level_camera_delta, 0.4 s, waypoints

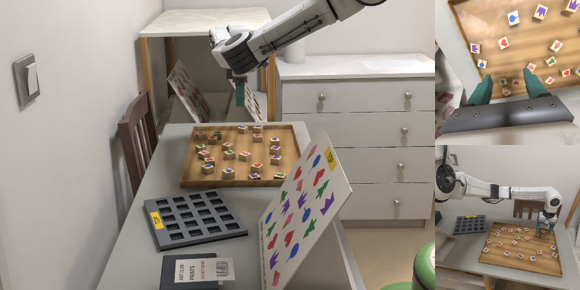R 65 499 1741, 1 100 -1, -7 -1 -100, 66. Base. Camera 660, -1 36 93, 100 3 0

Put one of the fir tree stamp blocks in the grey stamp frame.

R419583540501500501473 B500500500
